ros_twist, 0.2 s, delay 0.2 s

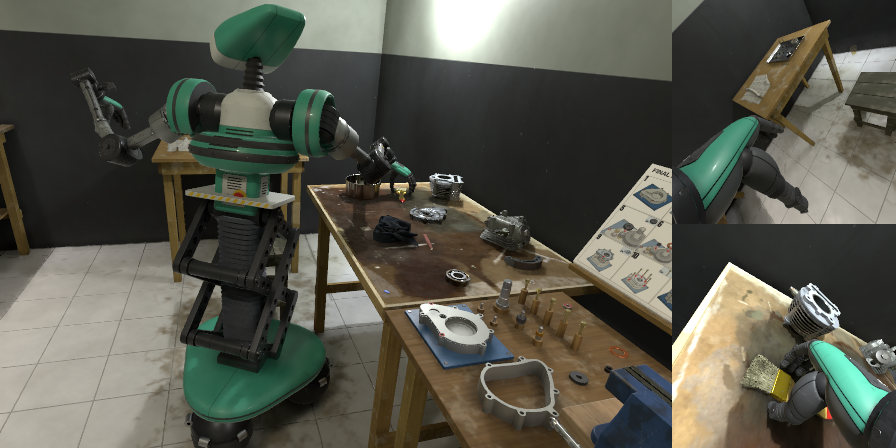R 628 -426 16, 2 -4 -100, 15 -99 4, 56, tips 15 11 124, 21 82 125, 4 83 125, -12 83 122, -27 85 109. L 242 677 227, 0 0 -100, -100 0 0, 96, tips 15 12 123, 21 -106 124, 4 -106 125, -13 -107 122, -28 -104 102. Base. Camera -1135 -585 581, 89 22 -39, 27 -96 6

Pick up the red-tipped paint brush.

right_twist: {linear: {x: 0.000, y: 0.000, z: 0.000}, angular: {x: 0.00, y: 0.00, z: 0.00}}
right_gripper: {position: 0.042}
right_thumb: {thumb_x: 0.000, thumb_y: 0.007, thumb_z: 0.000}
right_index: {index_x: 0.000, index_y: -0.018, index_z: 0.000}
right_middle: {middle_x: 0.000, middle_y: -0.018, middle_z: 0.000}
right_ring: {ring_x: 0.000, ring_y: -0.019, ring_z: 0.000}
right_little: {little_x: 0.000, little_y: -0.020, little_z: 0.000}
left_twist: {linear: {x: 0.000, y: 0.000, z: 0.000}, angular: {x: 0.00, y: 0.00, z: 0.00}}
left_gripper: {position: 0.096}
left_thumb: {thumb_x: 0.000, thumb_y: 0.000, thumb_z: 0.000}
left_index: {index_x: 0.000, index_y: 0.000, index_z: 0.000}
left_middle: {middle_x: 0.000, middle_y: 0.000, middle_z: 0.000}
left_ring: {ring_x: 0.000, ring_y: 0.000, ring_z: 0.000}
left_little: {little_x: 0.000, little_y: 0.000, little_z: 0.000}
cmd_vel: {linear: {x: 0.000, y: 0.000}, angular: {z: 0.00}}
